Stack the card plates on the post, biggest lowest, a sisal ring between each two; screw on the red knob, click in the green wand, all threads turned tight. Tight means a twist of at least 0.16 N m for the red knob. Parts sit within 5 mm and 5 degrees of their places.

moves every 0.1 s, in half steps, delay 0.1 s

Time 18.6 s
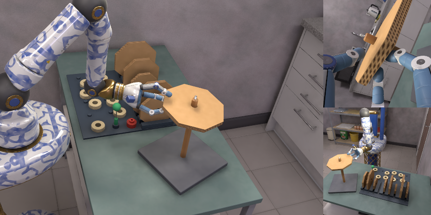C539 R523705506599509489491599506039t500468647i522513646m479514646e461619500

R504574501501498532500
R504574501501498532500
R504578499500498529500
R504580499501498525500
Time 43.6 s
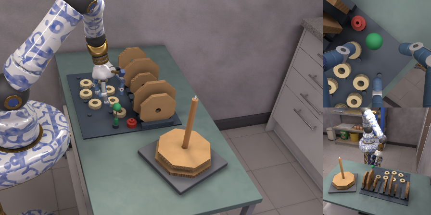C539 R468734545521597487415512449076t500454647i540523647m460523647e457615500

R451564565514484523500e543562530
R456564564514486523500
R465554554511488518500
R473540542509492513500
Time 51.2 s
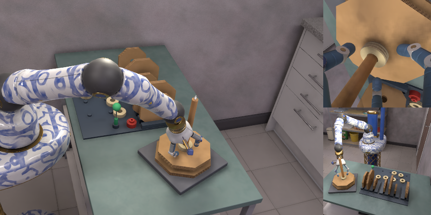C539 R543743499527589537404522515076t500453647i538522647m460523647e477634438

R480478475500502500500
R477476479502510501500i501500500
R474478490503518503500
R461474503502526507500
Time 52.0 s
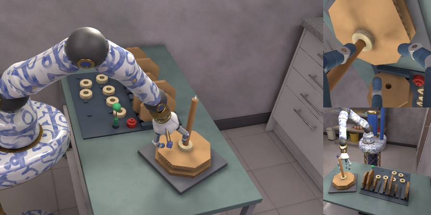C539 R528731500532589531412516544066t500459647i536521647m464521647e463612451

R451460579504534507500i493496500
R455460587504534507500t500505498i494497498m506497498
R460464590504532507500t500503500i498499500m503498500
R465468596504532507500t500501500m502499500
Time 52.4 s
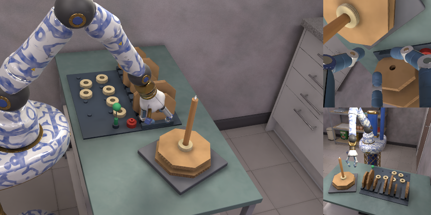C539 R517722516535590525426511567045t500470646i526515646m474515646e451602474

R468472599504532507500t500504499i496497499m505497498
R467476601504530507500t500502500i499499500m502499500
R469480601505530506500t500501500i498499500m502499500
R469486601505532506500t500504499i495497499m505497499
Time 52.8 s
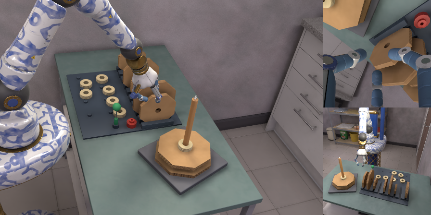C539 R510717537536591519444505583039t500473646i525514646m477513646e442602492

R470490600505532506500t500501500i499500500m501500500
R475494582503526505500t500499501m498501501
R481496561503518505500i502501501
R488498532501510502500
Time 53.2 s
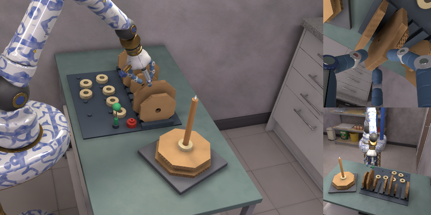C539 R504715556536592513463501593037t500473646i523514646m478513646e437605504

hold
hold
hold
R506516500
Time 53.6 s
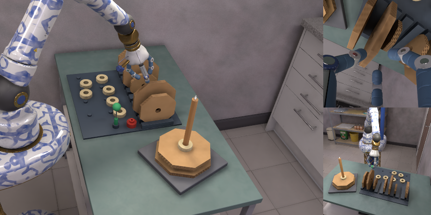C539 R503714559536593513466500594039t500473647i524514647m476514647e437606505

R512530502t500504500i498499500m503498500
R516536503502500501500t500506500i496498500m505497500
R516538503t500506500i496498500
R513534504t500506500i496498500m505497500
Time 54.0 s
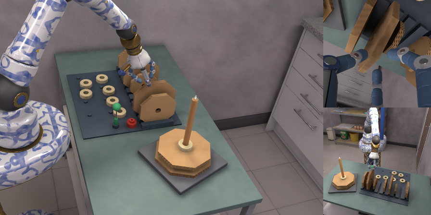C539 R506721559535593513466500594032t500477647i522513647m479512647e441610509

R511526505t500506500i496497500m505497500
R506514502t500506500i496497500m505497500
Rt500500499i496497500m500499500
Ri495497500
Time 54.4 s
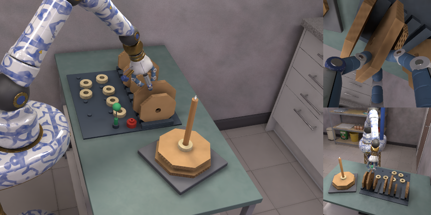C539 R507725560536593513466500594022t500482647i518510647m484510648e443612510

R500502500t500500499i495497499
Ri494497499m500500499
Rt500501500i495496499
Ri495496500
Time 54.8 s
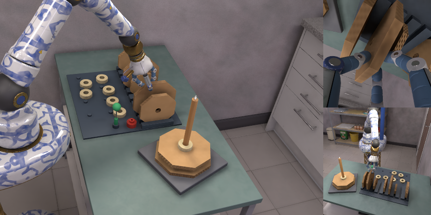C539 R507726560536593513466500594021t500480647i514509647m483510647e443612510

Ri499498499
Rt500507497i492494495m508495497
Rt500514494i485490490m515491492
Rt500518491i480487486m519489488
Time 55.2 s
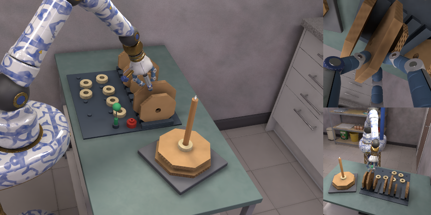C539 R507726560535593513466500594013t500481647i509508646m489508645e443612510

Ri485488488m513490491
R500496500t500518491i489487491m509490494
R500474500t500517492m508490495
R499450502498500499500i490486492
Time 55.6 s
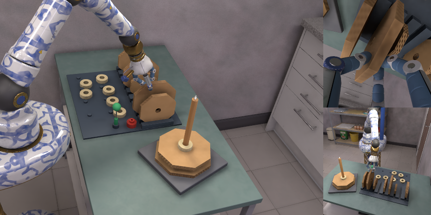C539 R508724560535593513466500594009t500482646i505507644m492507643e442611509

R495430509490496493500
R490418520482492484500i491486491m507489493e445480510
R484412533477490480500e440486519
R482410540473490477500t500518491i492485492m507489494
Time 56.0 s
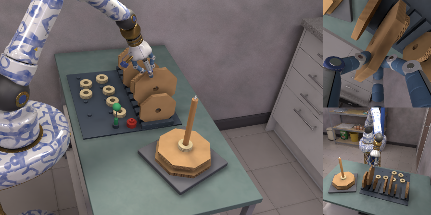C539 R505706564544590505462514591009t500481647i505507644m492506643e433607510

R488416534473490477500
R494420525473490477500
R503426511472490475500
R508432500472488475500i493484492m506489494
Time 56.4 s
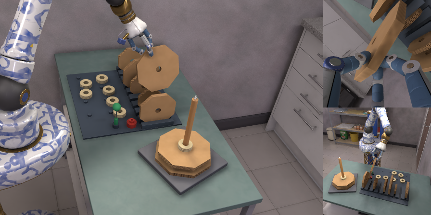C539 R505688569559580492460539583009t500481647i505506644m492506643e425606513

R512438489473488477500
R517442478473490477500
R519448470471490477500t500519490i495484492m505489495
R520454462472488475500
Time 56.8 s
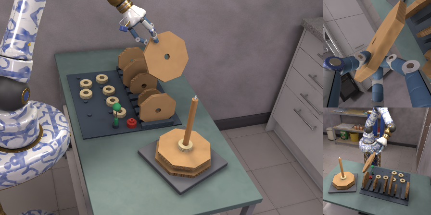C539 R509675565573566483461561569009t500481647i505506644m492506643e421605512

R521462458474488475500
R521468452473490477500t500520490i496484493m504489496
R522476448471490477500
R521482444471490477500
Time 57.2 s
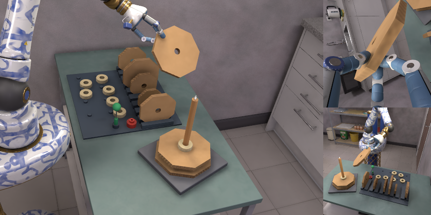C539 R514667554585547479469580552009t500481647i505506644m492506644e417602509

R519488439473490477500m503489495
R520496433474490475500
R519506430474490475500
R515514429471488477500t500520489i496484494m502488496
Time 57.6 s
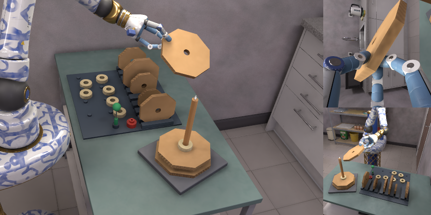C539 R519666538595524479483594530009t500481647i505506644m492506643e415601506

R512524426471488477500e495508517
R511534422473490477500
R507546421473490477500
R505556422475490478500
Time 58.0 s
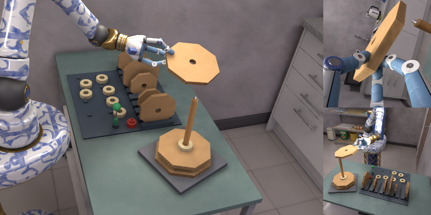C539 R522673523599506484496599511009t500480647i505506644m491505644e416604513

R503552434480492483500
R500542452485494487500
R497524474
hold
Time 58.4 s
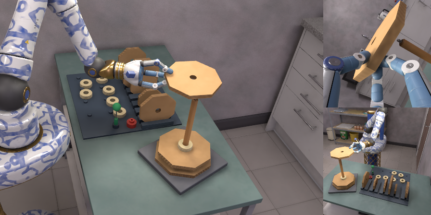C539 R522681512599494489506600500009t500480647i505506644m491505644e421614523

R500500500
hold
R503500497t500522489i497485494m501489497
R511508485497500503500
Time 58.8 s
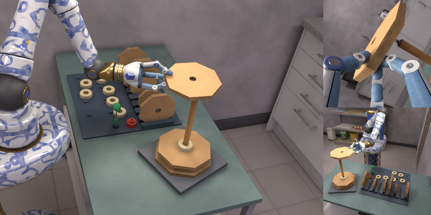C539 R522681512599495489506600500009t500480647i505506644m491505644e421614523

R519520472493500508500
R522524469495500511500
R521522471495500509500
R512524481
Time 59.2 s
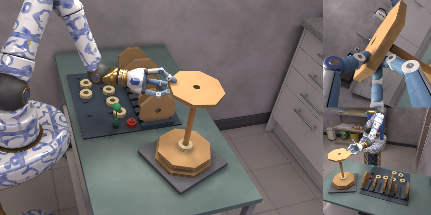C539 R527686506599501489499600496009t500480647i505506644m491505644e427615523

R504526493
R500526500
R499522502t500517492i495492496m502491497
R494516500t500506498i499496499m501497499
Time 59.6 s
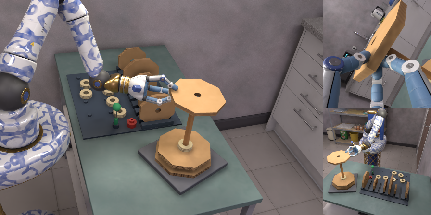C539 R527692505599501489499600496009t500480647i505506644m491505644e430620527

R489512501t500499500i501500500m499500500
R496510501t500499500m499501500
R502510499t500499499i502501500m498501500
R502512499t500499499i503501500m497501500
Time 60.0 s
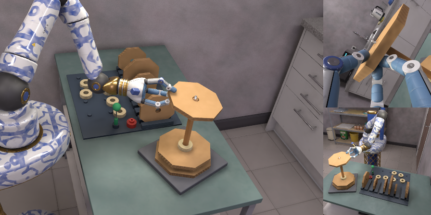C539 R526694505599501489499600496013t500478647i506507644m490506644e430623528

R502518501501500502500t500495500i508504501m493503501
R502534501502500509500t500489500i518508502m488507502
R502550501504500516500t500493500i516506502m489506502e510516507
R502564501506500521500t500498499
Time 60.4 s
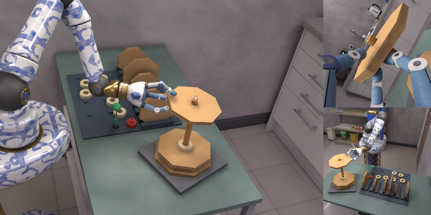C539 R527702505599507489493600497036t500469647i520513646m479512646e432626530

R502572499506500523500t500502500m496502501
R503574497506500523500t500502500
R502574499508502523500i501500500
R502574501508502523500
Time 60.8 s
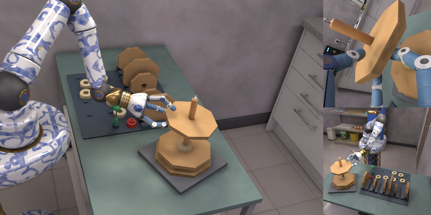C539 R527719505597524489476597502041t500471647i524514647m476514647e438631531

R502576499504500520500
R502576499502500513500e528546513
R500574500502500507500e524558518
R500564500e520556517
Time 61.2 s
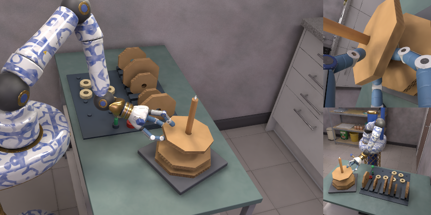C539 R528738505594534489467594504041t500471647i525514647m476514647e445641533

R500550500
R498528499
R498508499
hold
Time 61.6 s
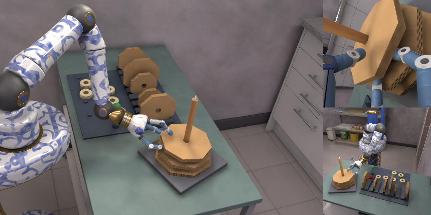C539 R528743505593534489466594504041t500471647i525514647m476514647e447648535

hold
hold
R476496503
R454494507499500502500
R453492509503502505500
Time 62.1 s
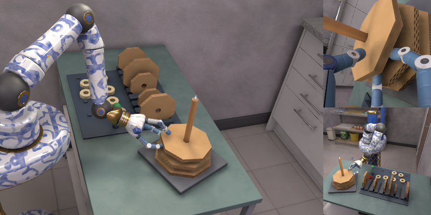C539 R521742506593535489465594504041t500471647i525514647m476514647e444646536

R463490512505506510500
R461480524509512517500
R457468539514516523500
R456460549515518527500
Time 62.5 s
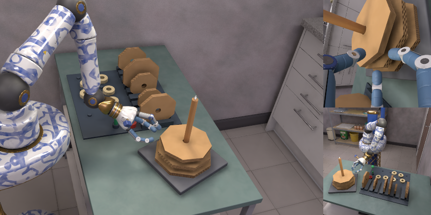C539 R513739511587546485455588513041t500471647i525514647m476514647e437632532

R460456557516518530500t500498500i502501500m497502500e446410457
R464456562516518530500t500492500i507504500m492504500
R465458567517518528500t500487500i512507500m488507500
R467460574519518529500t500485500i513508500m487508500
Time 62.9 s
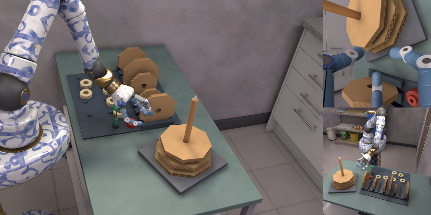C539 R503729526571568481439572533061t500461647i533519647m467519647e427615522

R471464577518518530500
R475472576516518530500m495503500
R479482577516518530500
R479494577518518530500
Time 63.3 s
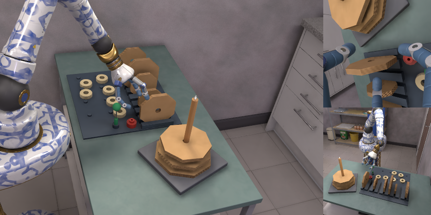C539 R497724540554582481432556547076t500454647i539523647m460523647e432609514

R479508571518518530500i501500500
R478528560518518530500
R474544551518518530500
R468558538516518530500
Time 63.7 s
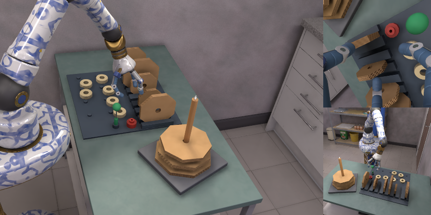C539 R490730554532594486429533562076t500453647i540523647m460523647e441613514

R461568526516518530500
R456574516519518529500
R452576506519518529500
R456564499515516526500
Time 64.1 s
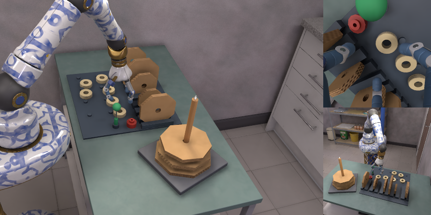C539 R480746559509599495434510574076t500453647i540523647m460523647e451621515

R468548496511512520500
R482528497
R492510498503502503500
hold
